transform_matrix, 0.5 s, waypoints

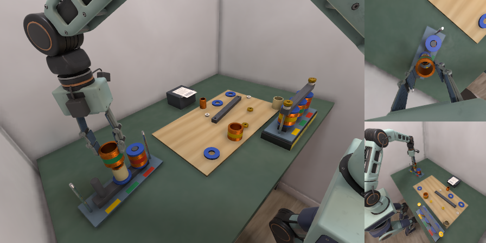R 544 315 968, 0 0 -100, -65 -76 0, 57. Base. Camera 130 384 1276, 64 -52 -57, -68 -73 -9
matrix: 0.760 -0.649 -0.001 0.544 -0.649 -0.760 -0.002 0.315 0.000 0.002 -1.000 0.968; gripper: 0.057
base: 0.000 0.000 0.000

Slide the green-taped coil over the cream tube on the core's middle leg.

matrix: 0.755 -0.656 0.001 0.545 -0.656 -0.755 0.000 0.314 0.001 0.000 -1.000 0.946; gripper: 0.051
